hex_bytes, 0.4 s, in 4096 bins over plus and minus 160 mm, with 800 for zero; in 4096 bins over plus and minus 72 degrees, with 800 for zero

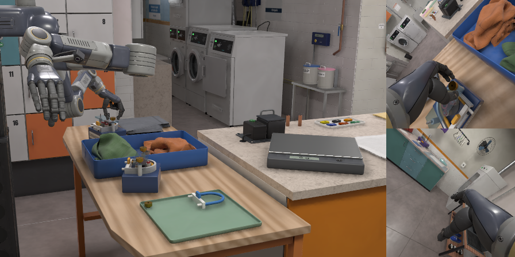R -317 274 1109, 11 94 -32, 41 -34 -84, 96, tips 15 -12 123, 21 106 124, 4 106 125, -13 107 122, -28 104 102. L -381 558 2311, 0 100 0, -98 0 -21, 33, tips 16 -22 124, 24 -70 126, 6 -70 125, -10 -40 62, -22 -40 55. Base. Camera 699, 0 26 97, 100 -1 0

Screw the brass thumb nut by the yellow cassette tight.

8008008008008008000008008008008008008008008008008008008008008008007FF8057FD7F6806307A947FA7F18058008008008008008008027FF820806812826800800800
